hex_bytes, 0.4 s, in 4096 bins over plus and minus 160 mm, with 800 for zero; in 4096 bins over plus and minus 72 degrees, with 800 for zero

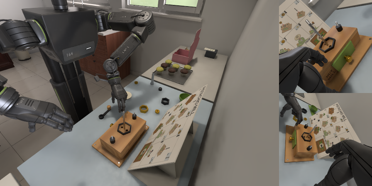R -241 319 240, 0 100 1, 97 0 25, 81, tips 13 -10 103, 18 89 104, 3 90 105, -11 90 102, -24 88 86. L -98 477 498, -9 99 -5, -60 -1 80, 66, tips 13 0 104, 20 -79 105, 6 -78 105, -8 -34 55, -18 -33 50. Base. Camera 591, 2 62 79, 100 -4 0

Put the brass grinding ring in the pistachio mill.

80080080080080080000080080080080080080080080080080080080080080080046D7CF7E67938B3A2C2F2800800800800800800800800800800800800800800800800800800
